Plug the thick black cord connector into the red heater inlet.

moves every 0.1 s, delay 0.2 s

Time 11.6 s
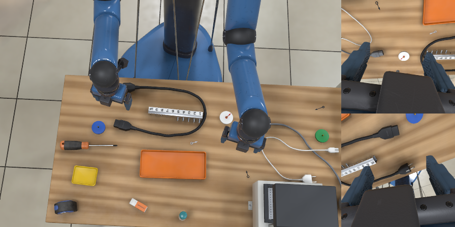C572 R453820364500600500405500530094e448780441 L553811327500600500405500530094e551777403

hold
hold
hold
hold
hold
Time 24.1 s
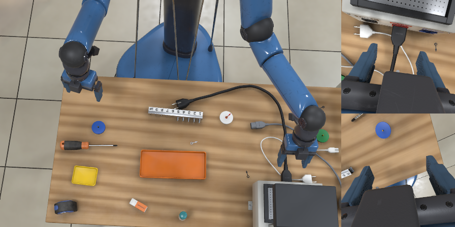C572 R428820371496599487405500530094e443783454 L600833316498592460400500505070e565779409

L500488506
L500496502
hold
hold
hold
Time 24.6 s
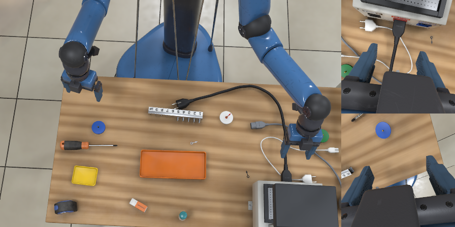C572 R428820371496599487405500530094e443783454 L600825320498592461400499505070e564780413

hold
hold
hold
hold
hold
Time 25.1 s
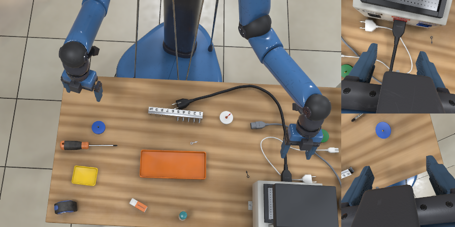C572 R428820371496599487405500530094e443783454 L600825320497592461400499505070e564780413

hold
hold
hold
hold
hold
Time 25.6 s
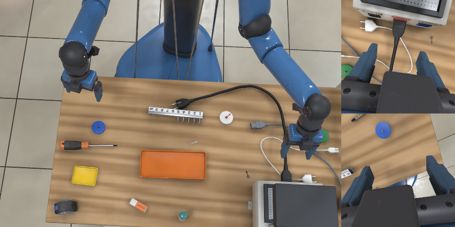C572 R428820371496599487405500530094e443783454 L600825320497592461400499505070e564780413

done
